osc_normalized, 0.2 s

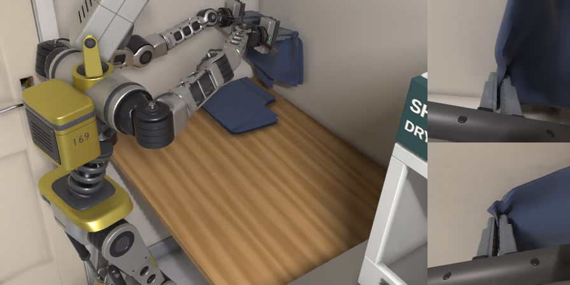R 791 -32 1131, 97 -15 -20, -20 4 -98, 5. L 824 142 1130, 96 -25 -17, -16 3 -99, 7. Base. Camera -567 -1034 1900, 57 57 -60, 71 -70 1

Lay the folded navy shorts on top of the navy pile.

[0.003, 0.004, -0.050, 0.000, 0.000, 0.000, 1.00, 0.007, 0.000, -0.047, 0.000, 0.000, 0.000, 0.88, 0.000, 0.000, 0.000]
